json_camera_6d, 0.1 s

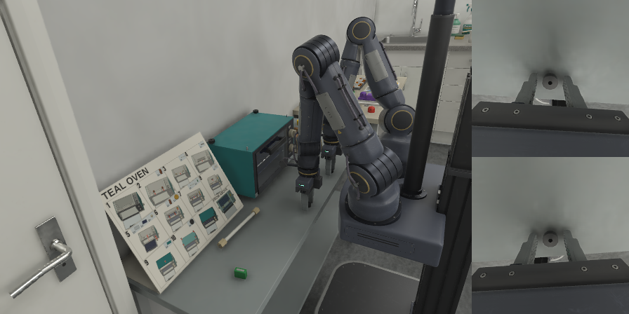R 385 50 1346, 9 89 45, 53 -42 74, 42. L 251 162 1152, 8 89 45, 52 -42 74, 42. Base. Camera 667, -9 -89 -45
{"right": {"position": [0.385, 0.050, 1.346], "rotation": [-0.846, -0.170, 0.505, 0.526, -0.422, 0.739], "gripper": 0.042}, "left": {"position": [0.251, 0.162, 1.152], "rotation": [-0.848, -0.173, 0.501, 0.524, -0.423, 0.739], "gripper": 0.042}, "base": [0.000, 0.000, 0.000]}

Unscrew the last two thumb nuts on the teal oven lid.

{"right": {"position": [0.385, 0.048, 1.344], "rotation": [-0.847, -0.170, 0.504, 0.525, -0.422, 0.739], "gripper": 0.042}, "left": {"position": [0.250, 0.159, 1.151], "rotation": [-0.848, -0.175, 0.500, 0.523, -0.424, 0.739], "gripper": 0.042}, "base": [0.000, 0.000, 0.000]}
